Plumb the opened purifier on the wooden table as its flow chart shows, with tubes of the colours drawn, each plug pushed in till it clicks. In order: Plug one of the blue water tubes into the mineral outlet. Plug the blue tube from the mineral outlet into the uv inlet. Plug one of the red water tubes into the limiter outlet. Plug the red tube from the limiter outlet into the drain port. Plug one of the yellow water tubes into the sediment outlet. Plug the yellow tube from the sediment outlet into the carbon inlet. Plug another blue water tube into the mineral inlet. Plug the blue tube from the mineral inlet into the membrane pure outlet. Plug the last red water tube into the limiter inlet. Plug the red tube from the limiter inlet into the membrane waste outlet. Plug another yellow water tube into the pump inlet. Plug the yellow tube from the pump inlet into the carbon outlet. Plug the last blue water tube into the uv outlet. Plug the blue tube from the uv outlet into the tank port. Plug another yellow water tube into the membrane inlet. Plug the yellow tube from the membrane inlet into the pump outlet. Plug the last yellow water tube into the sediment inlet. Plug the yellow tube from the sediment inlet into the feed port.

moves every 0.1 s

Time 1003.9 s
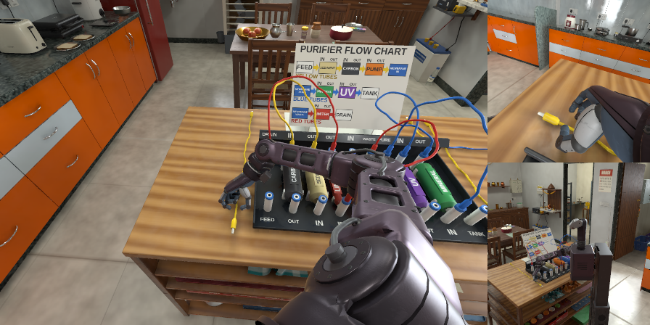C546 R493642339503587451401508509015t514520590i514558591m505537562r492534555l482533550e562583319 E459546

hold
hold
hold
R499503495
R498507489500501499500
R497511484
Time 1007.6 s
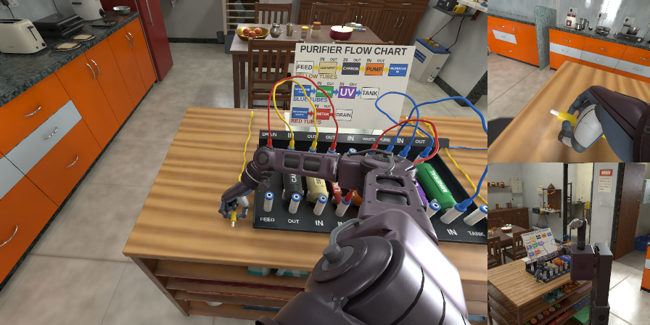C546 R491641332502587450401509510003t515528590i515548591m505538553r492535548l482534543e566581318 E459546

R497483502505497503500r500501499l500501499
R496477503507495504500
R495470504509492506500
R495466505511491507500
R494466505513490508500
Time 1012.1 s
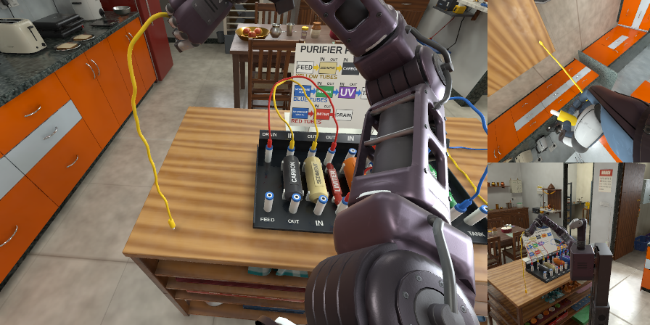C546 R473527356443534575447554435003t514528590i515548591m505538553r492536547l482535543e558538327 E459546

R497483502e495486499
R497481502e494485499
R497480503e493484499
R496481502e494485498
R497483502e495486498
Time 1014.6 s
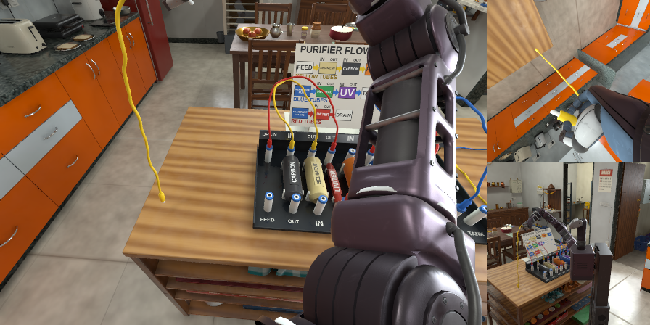C546 R471514359443534575447554435003t513528590i515548591m505538553r492536547l482535543e554527326 E459546

hold
hold
hold
hold
hold
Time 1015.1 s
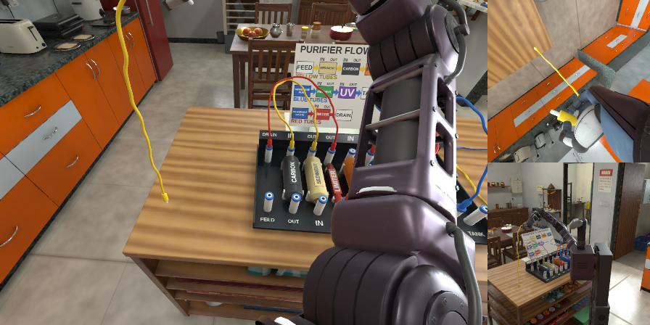C546 R471514359443534575447554435003t513528590i515548591m505538553r492536547l482535543e554527326 E459546

hold
hold
hold
hold
hold
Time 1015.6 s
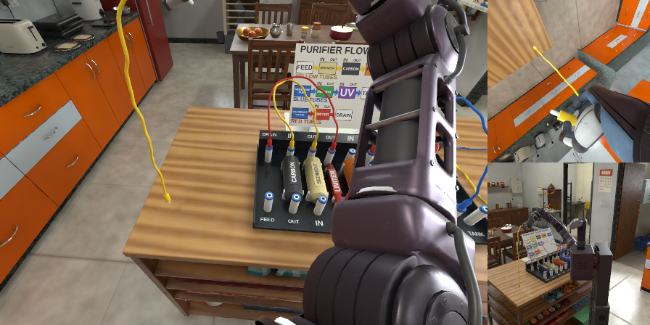C546 R471514359443534575447554435003t513528590i515548591m505538553r492536547l482535543e554527326 E459546

hold
hold
hold
hold
hold
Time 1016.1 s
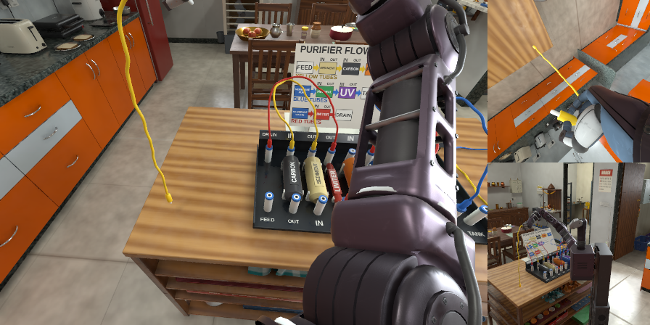C546 R471514359443534575447554435003t513528590i515548591m505538553r492536547l482535543e554527326 E459546

hold
Rt505519488r499501500
hold
hold
hold
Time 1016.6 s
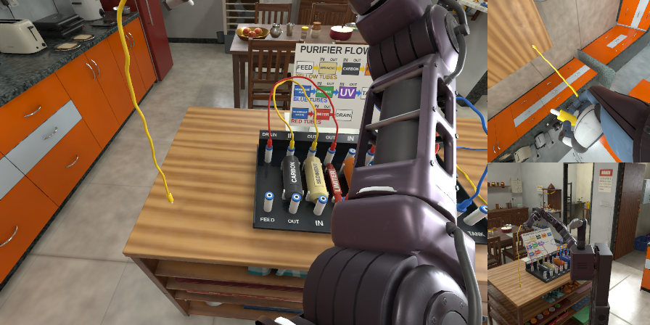C546 R471514359443534575447554435003t514528590i515548591m505538553r491536547l481535542e554527326 E459546

hold
hold
hold
hold
B495501493
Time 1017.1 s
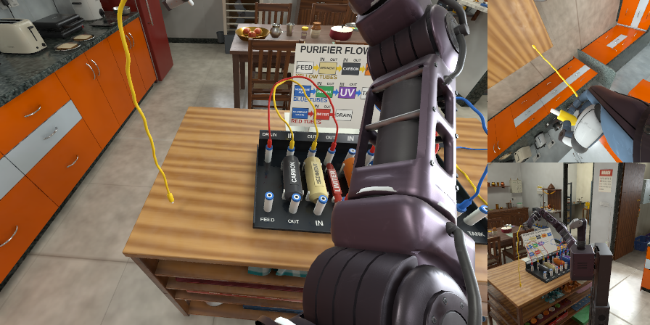C546 R471514359443534575447554435003t514528590i515548591m505538553r491536547l481535542e554527326 E459546

B482505478
B468510460
B456514445
B451515438
B451515439
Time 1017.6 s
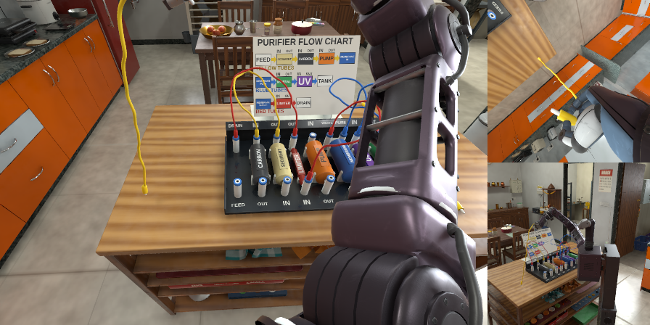C546 R472514358443534575446554435003t514528590i515548591m505538553r491536547l481535542e554526326 E459546

B459513449
B472509464
B487504483
hold
hold
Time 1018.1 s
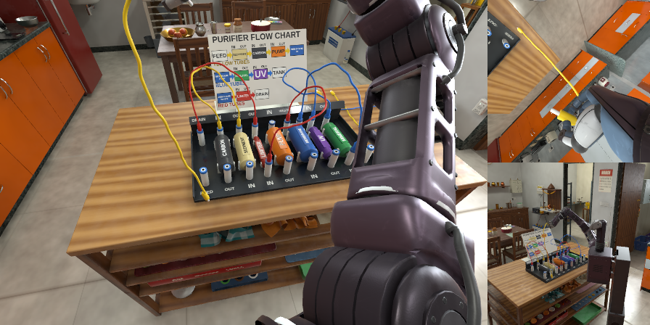C546 R471514359443534575447554435003t514528590i515548591m505538553r491536547l481535542e553527327 E459546

hold
hold
hold
hold
hold
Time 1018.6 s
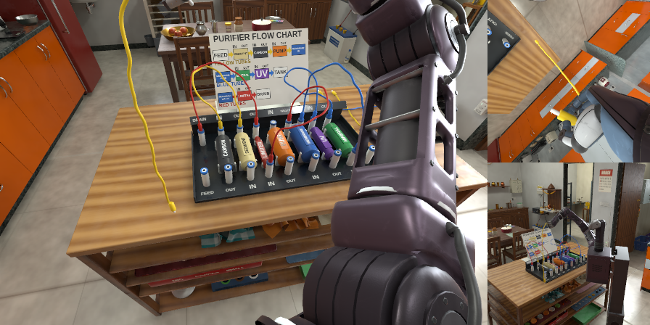C546 R471514359443534575447554435003t514528590i515548591m505538553r491536547l481535542e554527326 E459546

hold
hold
hold
hold
hold
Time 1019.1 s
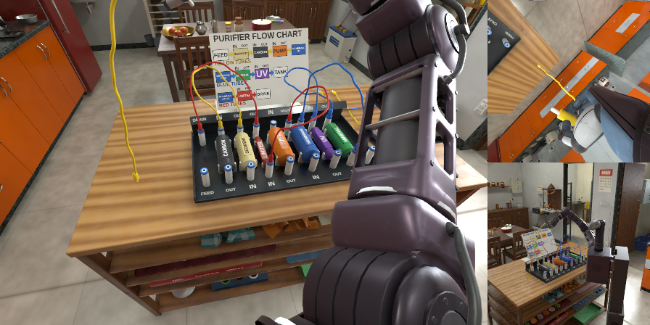C546 R471514359443534575447554435003t515528590i515548591m505538553r491536547l481535542e554527326 E459546

hold
hold
hold
hold
hold
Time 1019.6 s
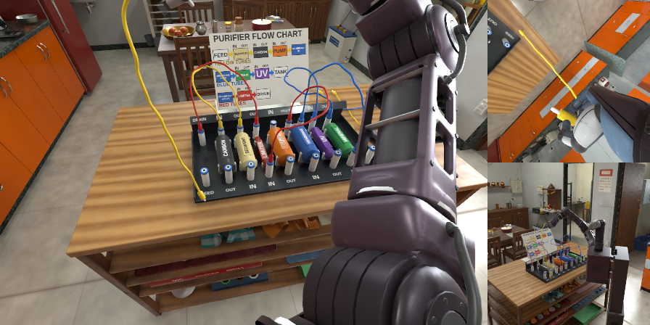C546 R471514359443534575447554435003t515528590i515548591m505538553r491536547l481535542e554527326 E459546

hold
hold
hold
hold
hold
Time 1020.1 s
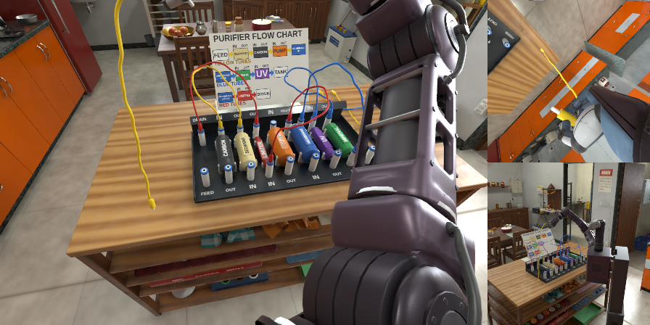C546 R471514359443534575447554435003t515528590i515548591m505538553r491536547l481535542e554527326 E459546

hold
Rt503519490
hold
hold
hold
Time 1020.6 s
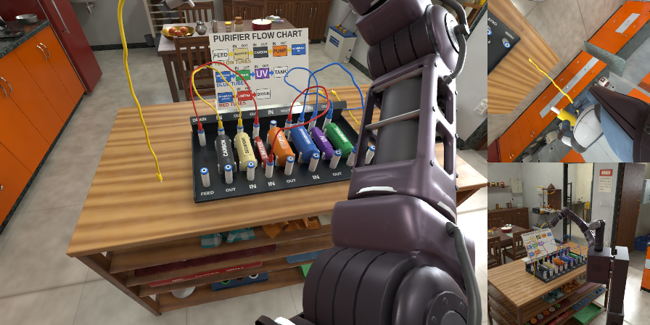C546 R471514359443534575447554435003t515528590i515548591m505538553r491536547l481535542e554527326 E459546

hold
hold
hold
hold
hold
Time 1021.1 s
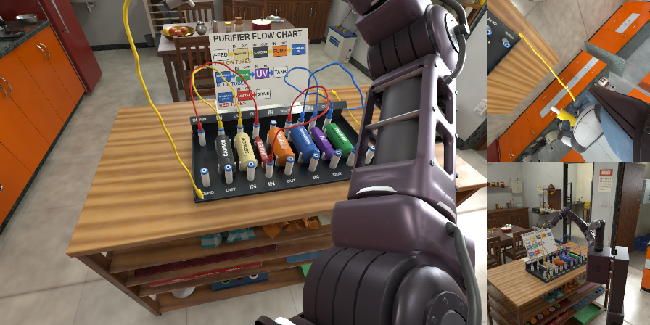C546 R471514359443534575447554435003t515528590i515548591m505538553r491536547l481535542e554527326 E459546

hold
hold
hold
hold
hold
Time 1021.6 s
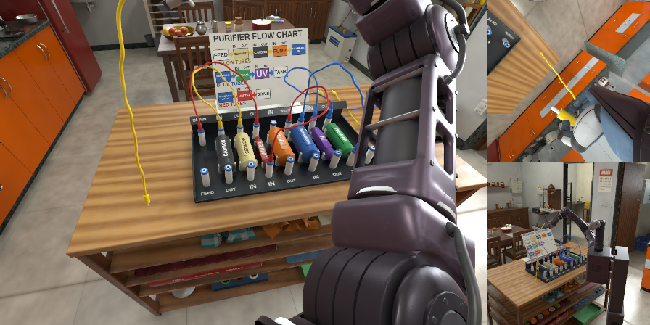C546 R471514359443534575447554435003t515528590i515548591m505538553r491536547l481535542e554527326 E459546

R498499498
R496499498
R492499498e498495499
R489500498500501500500e498493498
R486500500
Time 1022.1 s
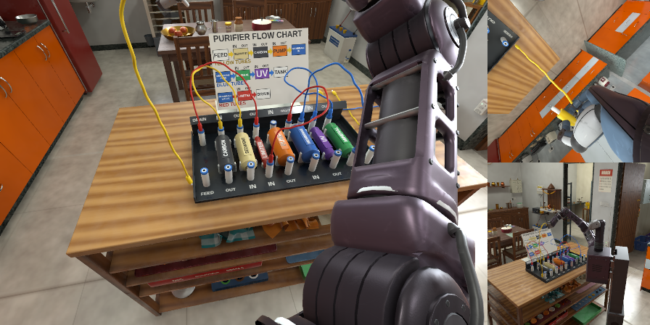C546 R469514358444534575446554435003t515528590i515548591m505538553r491536547l481535542e553525326 E459546

R484500503500502500500
R482499507500502500500
R481500510500502500500
R481500514501502500500
R481499517501503500500
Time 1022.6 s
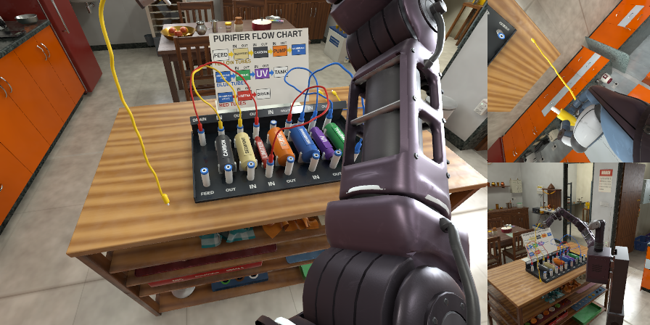C546 R460514363446534577444554437003t515528590i515548591m505538553r491536547l481535542e545522327 E459546

R480499518500503500500
R480500519500503500500
R480500520500503501500e478494501
R482500521501503501500
R486499520501503500500
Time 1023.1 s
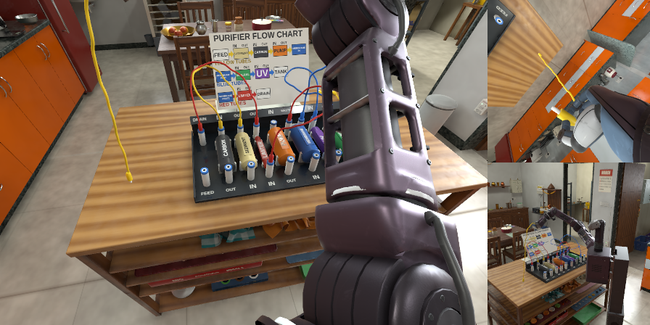C546 R450514375450534580441554440003t515528590i515548591m505538553r491536547l481535542e533519328 E459546

R489499520
R491499519500502500500
R494499517
R496499514
R498499510501501500500t502519489
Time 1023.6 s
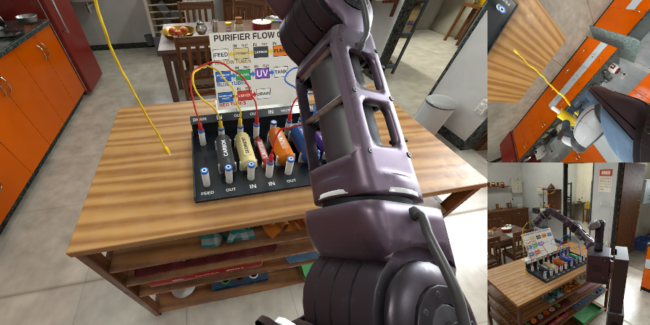C546 R446514385452535581440554441003t516528590i515548591m505538553r491536547l481535542e523518328 E459546

R499501505
R500503501
R501508499
R502512500
R503517501500501501500
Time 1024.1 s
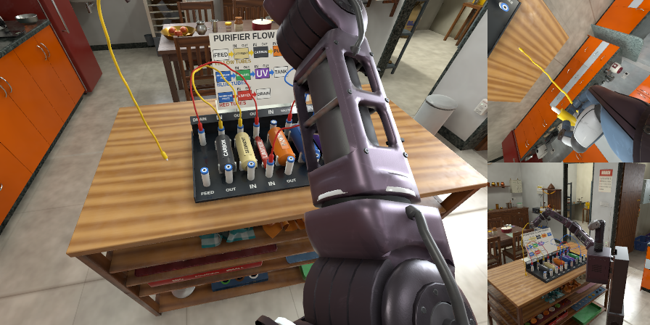C546 R446518387453534582439555442003t515528590i515548591m505538553r491536547l481535542e523520329 E459546

R504521501
R506524500500500500500
R509526500
R515528499
R521530499
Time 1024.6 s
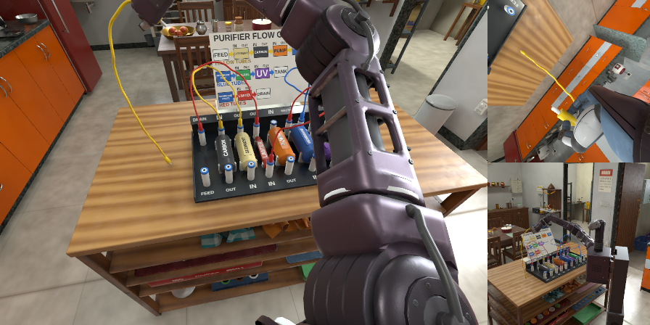C546 R450531388454534582439555443003t515528590i515548591m505538553r491536547l481535542e532528332 E459546

R528532499
R533532500
R537531500e538517495
R540529501t502518490i505481486
R541527502
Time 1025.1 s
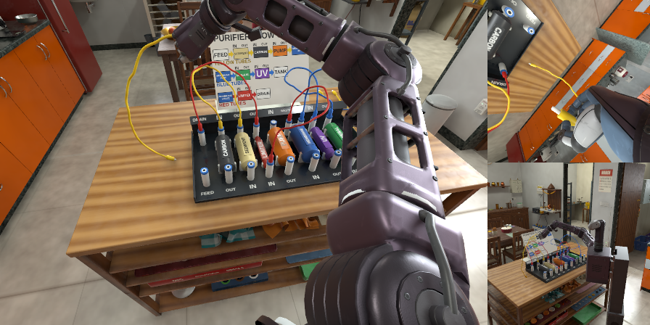C546 R468547389454534582439554443003t515528590i515548591m505538553r491536547l481535542e551539330 E459546

R542526504
R543525505
R543524507
R540523509
R537522510499501501500
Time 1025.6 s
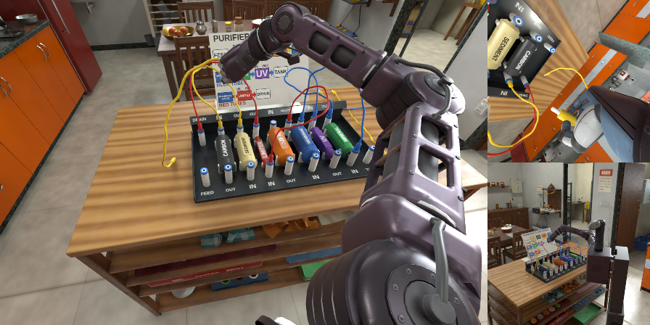C546 R490561393453534582439554443003t515528590i515548591m505538553r491536547l481535542e566547324 E459546

R532519510498503502500
R528516510498504502500
R520512508498505502500
R514509506498505503500
R508506504
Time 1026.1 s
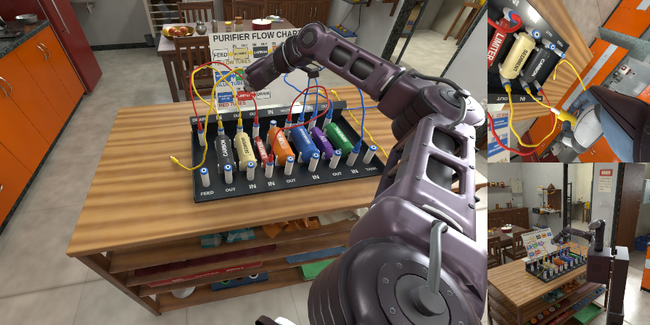C546 R503569398457535584433550445003t514528590i515548591m505538553r491536547l481535542e572550320 E459546

R504503502499502501500
hold
hold
hold
hold
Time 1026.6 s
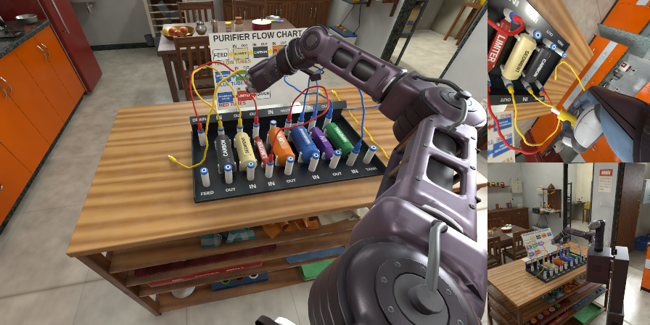C546 R505570399459535584431548446003t514528590i515548591m505538553r491536547l481535542e572550320 E459546

hold
hold
hold
hold
hold
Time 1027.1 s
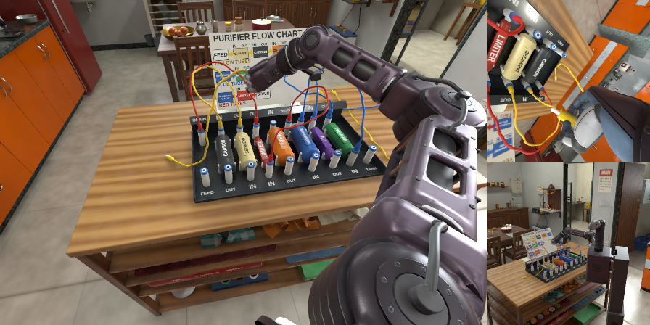C546 R505570399459535584431548446003t514528590i515548591m505538553r491536547l481535542e572550320 E459546

hold
hold
hold
hold
R498499498
R496499497 B500498498
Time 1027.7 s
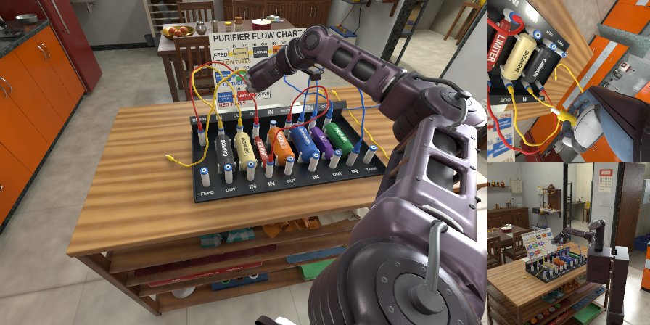C546 R504570399459535584431548446003t514528590i515548591m505538553r491536547l481535542e572550320 E459546

R494500496501499500500 B501496497
R493500495 B501495496
R491500495500499500500 B502494495
R488499493 B502493494
R486499492500498500500 B502492493
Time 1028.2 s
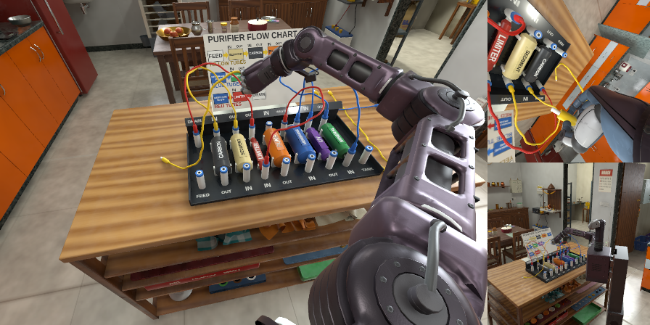C546 R500570397457535584432549445003t514528590i515548591m505538553r491536547l481535542e572550321 E459546

R484500491 B502491493
R483499489500498500500 B502490492
R481499489 B503489491
R481500488500498501500 B503488489
R478500487500497501500e495498503 B503486489
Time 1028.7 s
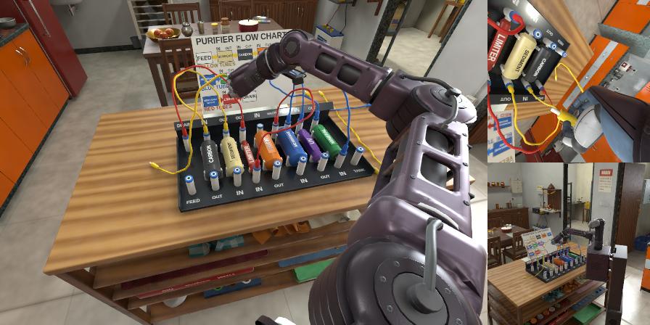C546 R491570392455535582434548443003t514528590i515548591m505538553r491536547l481535542e570550322 E459546

R478500486500497500500e494496503 B503486488
R477499485500498500500 B504485488
R476499484500498500500 B504485487
R475499484500497500500 B504484487
R475500483500497500500 B503484486
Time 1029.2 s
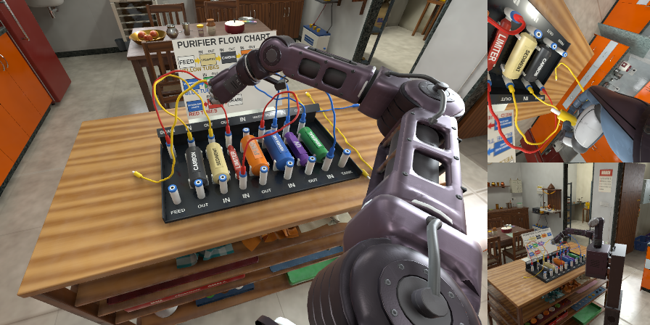C546 R479570385451535580436548440003t514528590i515548591m505538553r491536547l481535542e566549324 E459546

R475499482500497500500 B504483486
R474499481500497500500 B504483486
R474499481500497500500 B504483486
R474500482500497500500 B504483486
R474499480500497500500e487495506 B504483486
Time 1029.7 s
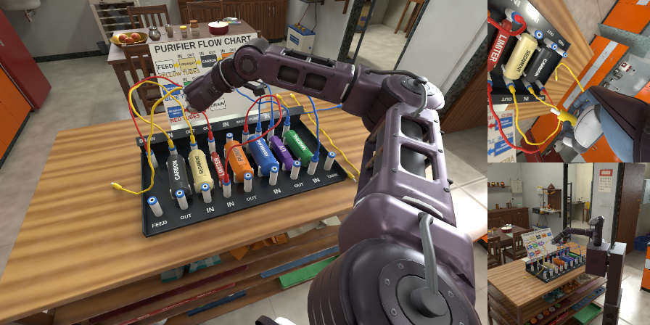C546 R466570375447535577440549437003t514528590i515548591m505538553r491536547l481535542e560548328 E459546

R476499481500497500500e489495505 B504483486
R476499481500497500500e488495505 B504483486
R477500481500497500500 B504484487
R477499481500497500500 B503484487
R478499481500497500500 B503485487
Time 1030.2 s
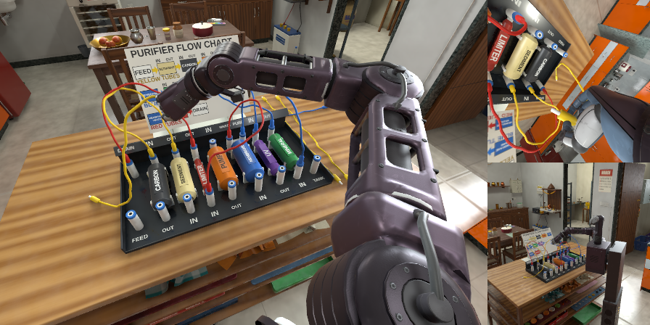C546 R454570366443535574443549434003t514528590i515548591m505538553r491536547l481535542e553545331 E459546

R480499482 B503486488
R481500483500498500500 B503487489
R481500483500498500500 B503487489
R484499485500498500500 B503488490
R486499486500498501500 B503489491
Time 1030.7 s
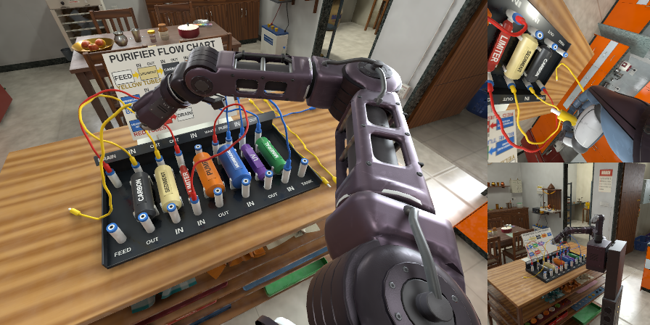C546 R444570358440535572445549432003t513528590i515548591m505538553r491536547l481535542e546544333 E459546

R486499486500498501500 B503489492
R487499487500498500500 B502491492
R489500490 B502492493
R491500490500499500500 B502493494
R492499491t505518491 B501494496
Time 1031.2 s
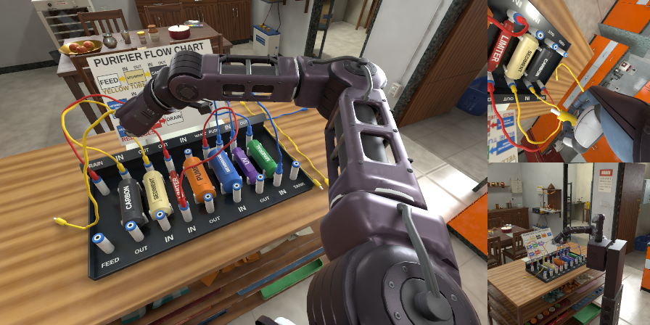C546 R438570353438535571447548430003t513528590i515548591m505538553r491536547l481535542e541544334 E459546

R494499494 B501496497
R496499495 B501497498
hold
hold
Rt503520489
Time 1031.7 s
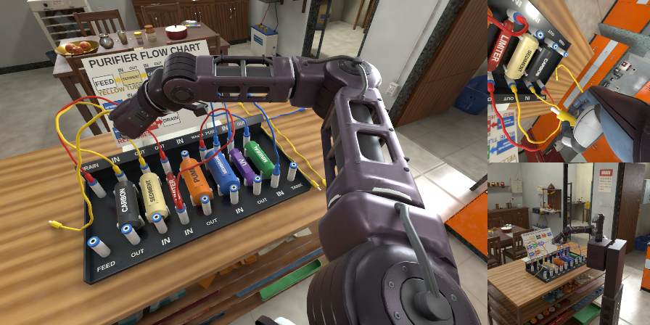C546 R436570351438535570447548430003t515527590i516547591m505538553r491536547l481535542e539544334 E459546

hold
hold
hold
hold
hold
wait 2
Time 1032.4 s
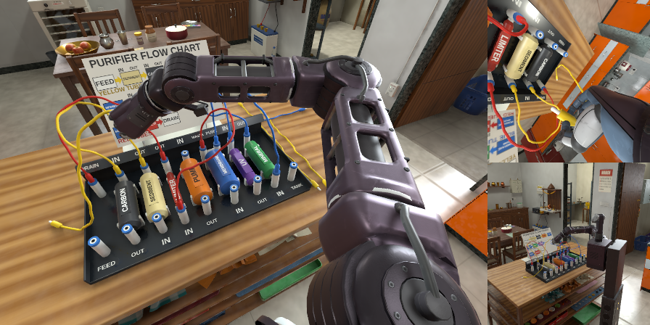C546 R436570351438535570447548430003t515527590i516547591m505538553r491536547l481535542e540544334 E459546

hold
hold
hold
hold
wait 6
R500500503
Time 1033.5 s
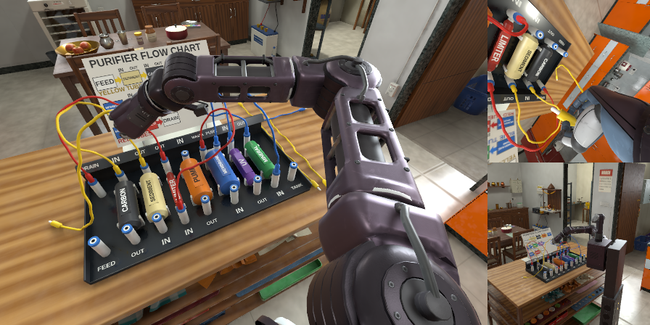C546 R436570351438535570447548430003t515527590i516547591m505538553r491536547l481535542e540544334 E459546

R501501509
R505505517499502501500
R510511522499503502500
R515517525497507503500
R519520524496510504500
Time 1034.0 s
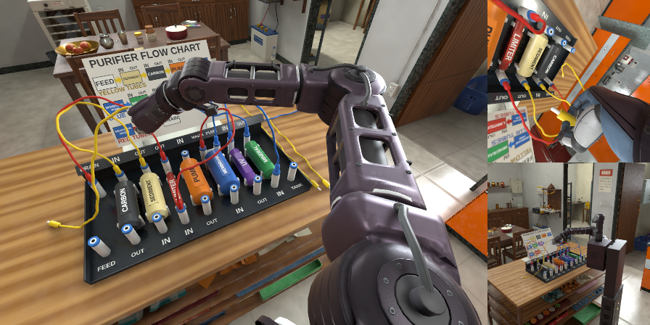C546 R441575362442535573441544432003t515527590i516547591m505538553r491536547l481535542e543547334 E459546

R519520520494513506500
R518520517494515508500
R515520516494516508500
R513521516493516509500
R510522516493515509500
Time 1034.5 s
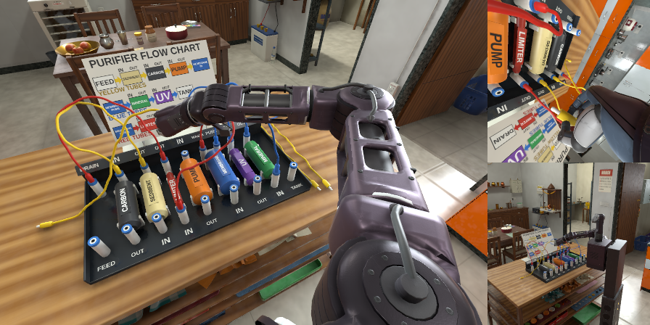C546 R450587373458538583419526447003t515527590i516547591m505538553r491536547l481535542e549554332 E459546

R509523516494515509500
R506523516495515509500
R503525516495516510500
R499525516495515511500
R496526516495515511500
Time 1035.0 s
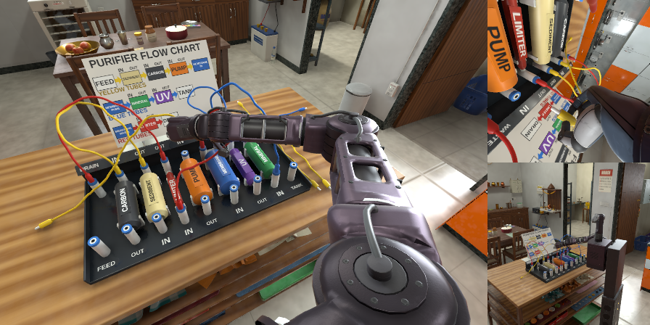C546 R452600382474541588405506469003t515527590i516547591m505538553r491536547l481535542e548568331 E459546

R494526516495515511500
R492528516496514510500
R491528516497511508500
R491528515498508506500
R492525513499505504500
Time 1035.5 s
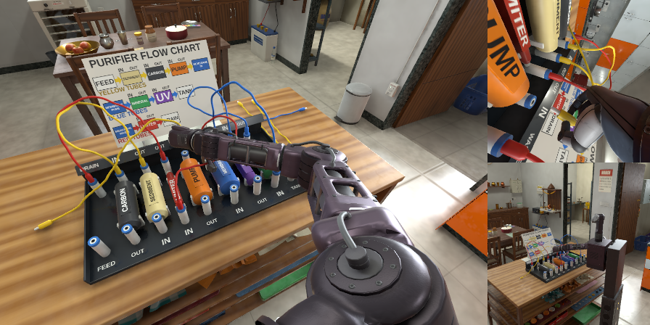C546 R449615391486544589401491488003t515527590i516547591m505538553r491536547l481535542e539584327 E459546

R493520510
R494513507
R496506503
hold
hold
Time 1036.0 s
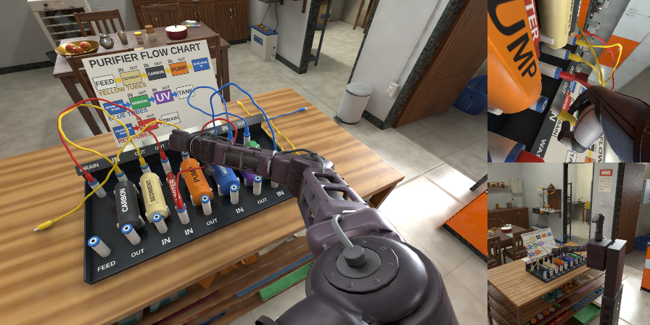C546 R447620394486544589401490489003t515527590i516547591m505538553r491536547l481535542e533589326 E459546

R500499499
hold
hold
hold
R499502497
R499506497
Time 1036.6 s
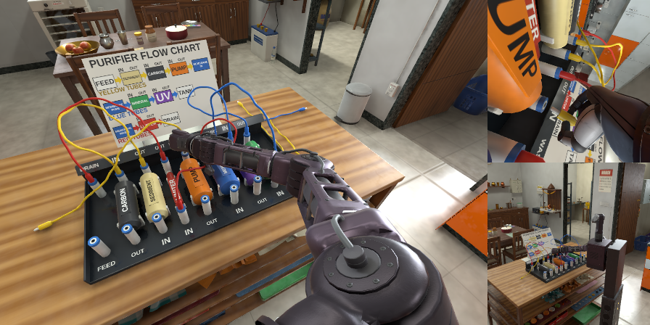C546 R447620394486544589401490489003t515527590i516547591m505538553r491536547l481535542e533589326 E459546

R499507497
R500505498t502520488i504482487
R500503499
R500502501
R500501501
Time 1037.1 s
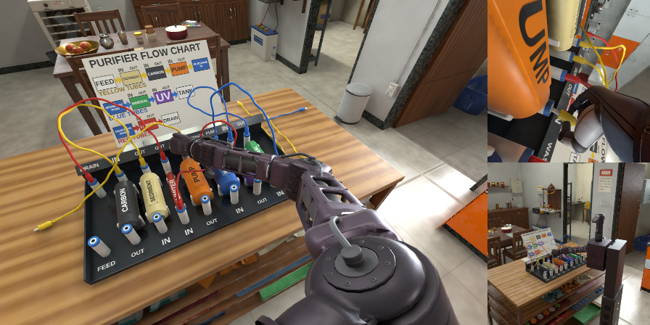C546 R447623394486544589401490489003t514527590i516547591m505538553r491536547l481535542e532591325 E459546

R500501501
R500501499
R500501497
R500500496500500499500
R500500495499500499500
